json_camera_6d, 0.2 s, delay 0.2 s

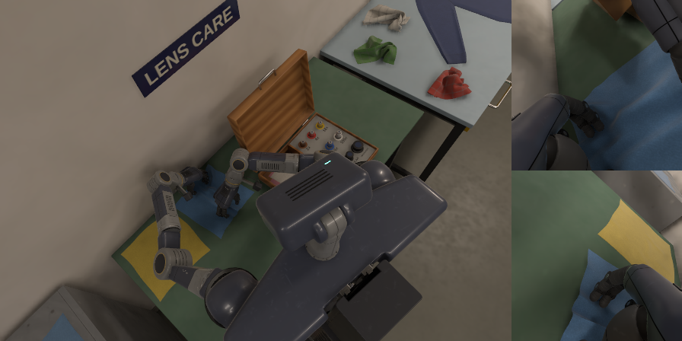R -96 148 1314, 11 47 87, -66 69 -29, 48, tips 15 15 125, 23 78 125, 6 79 125, -10 41 66, -22 39 60. L -231 67 1375, 12 48 87, -62 72 -31, 48, tips 15 -15 124, 24 -78 125, 6 -78 125, -10 -40 66, -22 -39 60. Base. Camera 1224, -11 -47 -87
{"right": {"position": [-0.096, 0.148, 1.314], "rotation": [0.745, 0.544, -0.387, -0.658, 0.693, -0.295], "gripper": 0.048, "thumb": [0.015, 0.015, 0.125], "index": [0.023, 0.078, 0.125], "middle": [0.006, 0.079, 0.125], "ring": [-0.010, 0.041, 0.066], "little": [-0.022, 0.039, 0.060]}, "left": {"position": [-0.231, 0.067, 1.375], "rotation": [0.778, 0.502, -0.377, -0.617, 0.722, -0.312], "gripper": 0.048, "thumb": [0.015, -0.015, 0.124], "index": [0.024, -0.078, 0.125], "middle": [0.006, -0.078, 0.125], "ring": [-0.010, -0.040, 0.066], "little": [-0.022, -0.039, 0.060]}, "base": [0.000, 0.000, 0.000]}

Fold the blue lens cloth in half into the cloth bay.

{"right": {"position": [-0.096, 0.149, 1.316], "rotation": [0.745, 0.543, -0.388, -0.659, 0.689, -0.302], "gripper": 0.004, "thumb": [0.018, 0.049, 0.117], "index": [0.022, 0.060, 0.123], "middle": [0.006, 0.060, 0.121], "ring": [-0.010, 0.041, 0.063], "little": [-0.021, 0.039, 0.058]}, "left": {"position": [-0.230, 0.067, 1.377], "rotation": [0.779, 0.506, -0.371, -0.616, 0.726, -0.304], "gripper": 0.001, "thumb": [0.018, -0.048, 0.116], "index": [0.022, -0.061, 0.122], "middle": [0.006, -0.061, 0.121], "ring": [-0.010, -0.040, 0.063], "little": [-0.020, -0.039, 0.056]}, "base": [0.000, 0.000, 0.000]}
